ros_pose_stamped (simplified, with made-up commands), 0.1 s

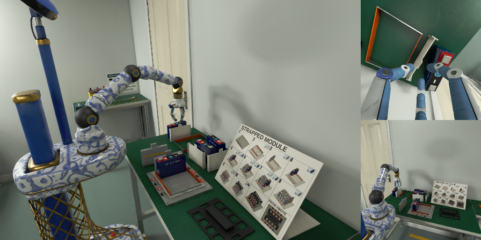R 634 162 148, -1 -1 -100, 1 100 -1, 33, tips 0 -24 147, 21 12 147, -21 12 147. Base. Camera 33 -1170 665, 39 86 -34, 90 -43 -6
pose: {position: {x: 0.6336, y: 0.1622, z: 0.1480}, orientation: {x: -0.006, y: -1.000, z: 0.006, w: 0.003}}
gripper: {position: 0.0326}
thumb: {thumb_x: 0.0000, thumb_y: -0.0243, thumb_z: 0.1467}
index: {index_x: 0.0208, index_y: 0.0121, index_z: 0.1468}
middle: {middle_x: -0.0211, middle_y: 0.0124, middle_z: 0.1466}
base: {forward: 0.0000, left: 0.0000, turn_left: 0.000}

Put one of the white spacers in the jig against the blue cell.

pose: {position: {x: 0.6339, y: 0.1607, z: 0.1343}, orientation: {x: -0.006, y: -1.000, z: 0.006, w: 0.003}}
thumb: {thumb_x: 0.0000, thumb_y: -0.0237, thumb_z: 0.1460}
index: {index_x: 0.0213, index_y: 0.0121, index_z: 0.1470}
middle: {middle_x: -0.0206, middle_y: 0.0121, middle_z: 0.1472}
base: {forward: 0.0000, left: -0.0001, turn_left: 0.000}
